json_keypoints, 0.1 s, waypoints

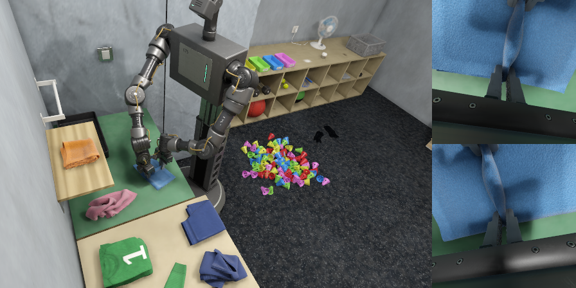R 431 -10 781, -14 1 -99, 6 100 0, 9. L 329 -6 780, 14 -1 -99, -6 -100 0, 9. Base. Camera 1062 803 2058, -61 -39 -69, -64 75 15
{"right": {"points": [447.8, -11.1, 899.4, 430.1, -24.7, 780.6, 431.8, 4.2, 780.5]}, "left": {"points": [312.7, -4.4, 899.0, 328.6, -19.9, 780.2, 330.2, 8.6, 780.1]}, "base": [0.0, 0.0, 0.000]}

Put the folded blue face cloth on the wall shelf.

{"right": {"points": [448.1, -11.8, 908.3, 431.2, -22.7, 789.4, 432.5, 1.5, 789.4]}, "left": {"points": [312.0, -3.5, 907.4, 327.8, -17.7, 788.7, 329.2, 7.4, 788.5]}, "base": [0.0, 0.0, 0.001]}
